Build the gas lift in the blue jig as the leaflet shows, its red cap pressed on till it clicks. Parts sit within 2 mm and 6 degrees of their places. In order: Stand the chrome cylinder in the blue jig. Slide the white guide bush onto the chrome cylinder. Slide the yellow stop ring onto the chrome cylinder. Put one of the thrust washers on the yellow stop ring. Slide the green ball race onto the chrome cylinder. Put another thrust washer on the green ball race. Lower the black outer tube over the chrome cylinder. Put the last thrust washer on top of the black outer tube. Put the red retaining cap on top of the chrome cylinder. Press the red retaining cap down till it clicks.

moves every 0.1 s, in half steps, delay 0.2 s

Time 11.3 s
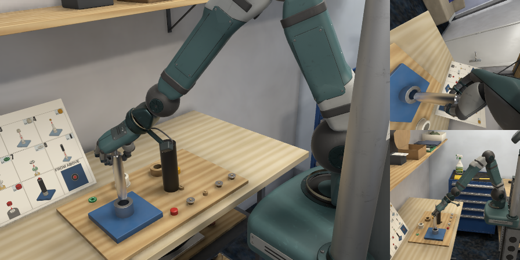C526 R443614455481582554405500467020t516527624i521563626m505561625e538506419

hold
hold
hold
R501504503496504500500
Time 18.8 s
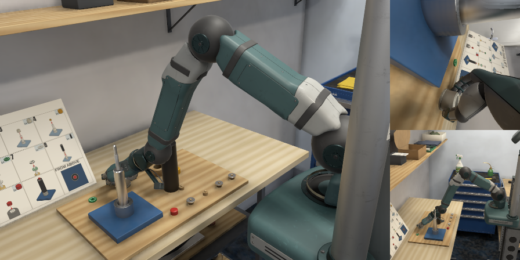C526 R434656496485571569402500479040t515518624i521573626m504573625e506539446

R502456497t502520496i499486497m500492498
R503432488500498500500
R503416479500496500500
R504404470500496500500
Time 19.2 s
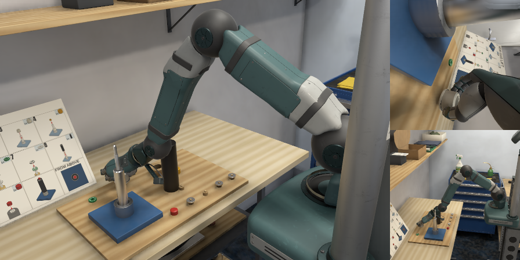C526 R434650495485571569402500478037t515520624i521571625m504572625e508536445

R505400464500496500500
R507402460500494500500
R508404458500494500500
R510404455500494500500
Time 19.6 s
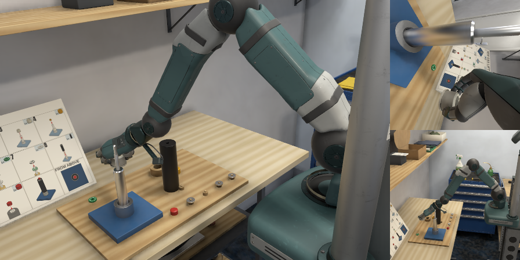C526 R435631489482571569403500475037t515519624i521571625m504572625e517523438

R511406451500492500500
R511410446500492500500
R514414441500490500500
R517420433498490499500
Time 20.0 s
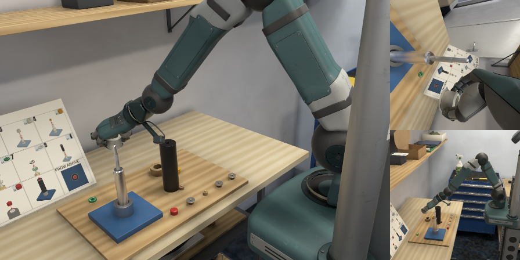C526 R437611479479570568405500470037t515519624i521571625m504572625e530512428

R520428428498488499500
R523450425500488500500
R524472428500488500500
R519494444500490500500
